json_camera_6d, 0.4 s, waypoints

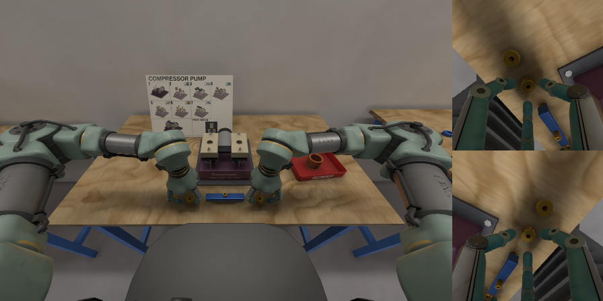R 119 158 531, 0 70 71, 0 71 -70, 46, tips 0 -31 147, 27 16 147, -26 15 146. L -131 160 532, 0 70 71, -1 -71 70, 46, tips 0 31 146, 26 -16 147, -27 -15 147. Base. Head 0 45. Camera 529, 0 -70 -71
{"right": {"position": [0.119, 0.158, 0.531], "rotation": [1.000, 0.002, 0.000, -0.001, 0.711, -0.704], "gripper": 0.046, "thumb": [0.000, -0.031, 0.147], "index": [0.027, 0.016, 0.147], "middle": [-0.026, 0.015, 0.146]}, "left": {"position": [-0.131, 0.160, 0.532], "rotation": [-1.000, 0.005, -0.005, -0.007, -0.712, 0.702], "gripper": 0.046, "thumb": [0.000, 0.031, 0.146], "index": [0.026, -0.016, 0.147], "middle": [-0.027, -0.015, 0.147]}, "base": [0.000, 0.000, 0.000], "head": [0.001, 0.787]}

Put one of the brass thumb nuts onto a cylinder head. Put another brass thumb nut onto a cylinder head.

{"right": {"position": [0.121, 0.174, 0.546], "rotation": [1.000, 0.002, 0.000, -0.001, 0.710, -0.704], "gripper": 0.020, "thumb": [0.000, -0.017, 0.147], "index": [0.015, 0.009, 0.147], "middle": [-0.016, 0.009, 0.146]}, "left": {"position": [-0.131, 0.174, 0.548], "rotation": [-1.000, 0.004, -0.005, -0.007, -0.712, 0.702], "gripper": 0.020, "thumb": [0.000, 0.017, 0.146], "index": [0.014, -0.009, 0.147], "middle": [-0.015, -0.009, 0.147]}, "base": [0.000, 0.000, -0.001], "head": [0.003, 0.785]}
